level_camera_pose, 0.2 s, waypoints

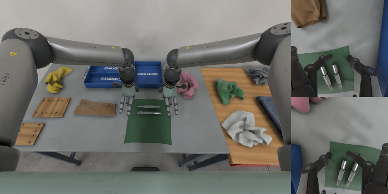R 126 624 417, 1 100 0, 25 0 -97, 36, tips 0 -28 145, 23 103 129, 0 26 147, -23 102 129. L -86 627 424, 0 100 -1, 29 1 96, 36, tips 0 28 145, 23 -102 129, 0 -26 147, -23 -103 129. Base. Head 0 54. Camera 669, 0 82 58, 100 0 0
R531656354501600500525500403036t500500500i500500500m500500500r500500500 L478657356500600499529501596036t500500500i500500500m500500500r500500500 B500500500 E500500

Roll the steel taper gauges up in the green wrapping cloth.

R531656355501600500539499408037t500501500r500501500 L479657357500600500543500590036 E499500
